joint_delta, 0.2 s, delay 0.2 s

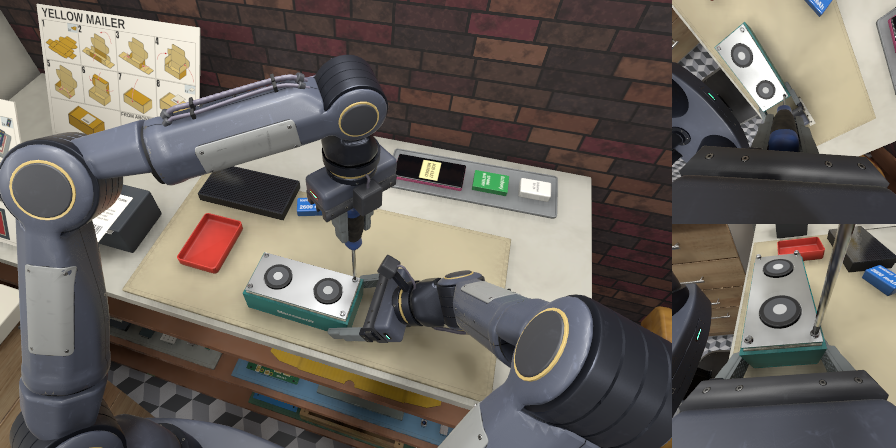R joints 2 33 1 113 48 49 49, 411 -36 826, -3 81 -58, 100 4 0, 90. L joints -21 40 37 66 -34 97 -70, 443 -41 1020, 0 -1 -100, 82 -57 0, 29. Torso joints 385. Base. Camera 69 -184 1542, 56 25 -79, 37 -93 -4

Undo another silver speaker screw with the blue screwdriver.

R498501500501499499500490 L441481388497560479980472 B500500500
